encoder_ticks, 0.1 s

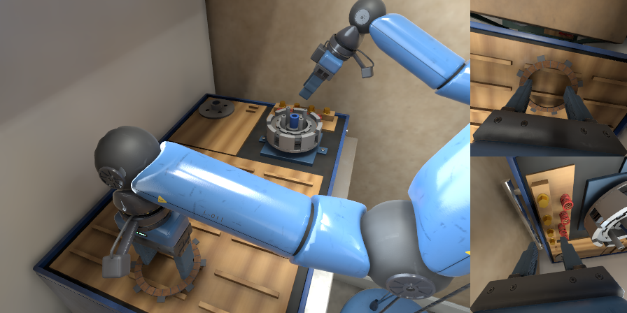R joints 2 -1 118 9 -87 -15, 518 -200 87, 48 13 -87, -25 97 0, 46. L joints 21 13 96 0 -109 -97, 481 370 35, 0 0 -100, 97 25 0, 63. Torso joints 832. Base. Camera 208 501 476, 49 -59 -64, -80 -60 -6
2074,2033,3386,2145,1054,1878,46,2287,2193,3143,2047,811,948,63,832,0,0,2048

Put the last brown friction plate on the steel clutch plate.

2075,2033,3386,2146,1054,1877,46,2249,2184,3182,2046,780,985,66,832,0,0,2048
